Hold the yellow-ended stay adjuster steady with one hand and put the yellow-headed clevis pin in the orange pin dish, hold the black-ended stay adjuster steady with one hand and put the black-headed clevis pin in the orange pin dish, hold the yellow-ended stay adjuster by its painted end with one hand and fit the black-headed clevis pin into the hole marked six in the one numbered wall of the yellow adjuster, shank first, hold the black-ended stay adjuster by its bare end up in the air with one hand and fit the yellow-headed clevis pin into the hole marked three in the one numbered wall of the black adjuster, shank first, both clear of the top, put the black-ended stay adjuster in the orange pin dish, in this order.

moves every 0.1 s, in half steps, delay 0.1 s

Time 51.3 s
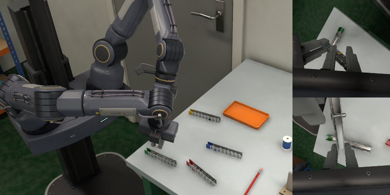C538 R480724473486595527593522470014e410665464 L482710490473589464515541590019e486625582

L520484516521466512500
L523492513523460513500
L521492512525456513500
L515490511525456511500
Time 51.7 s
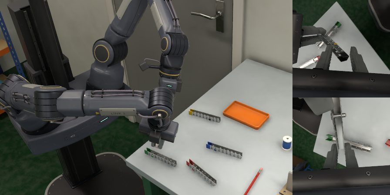C538 R480724473486595527593522470014e410665464 L487708493473592471486526596036e485624581

L508484507525456511500
L503480503524456509500
L500478500526454509500
L498478500526454509500
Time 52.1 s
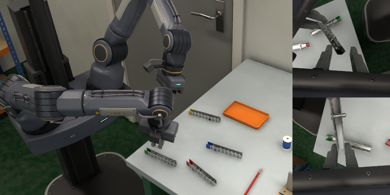C538 R480724473486595527593522470014e410665464 L488704494474594479454507589036e483623578

L500482500526454507500
L500488498524454505500
L501496496524454505500
L503506495526454505500
